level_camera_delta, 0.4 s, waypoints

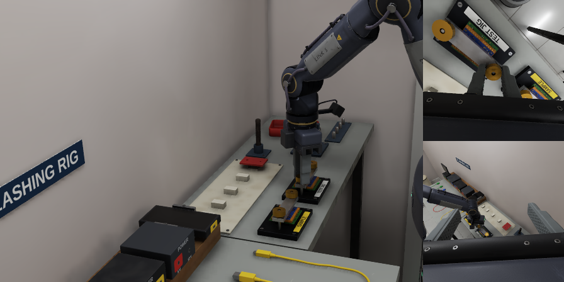R 368 36 1521, -82 41 -41, -45 -1 89, 110. L 176 566 1271, 0 100 0, 26 0 -97, 25. Camera 619, -2 35 94, 100 5 0

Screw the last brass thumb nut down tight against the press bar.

R500500500 L500501500500608500492
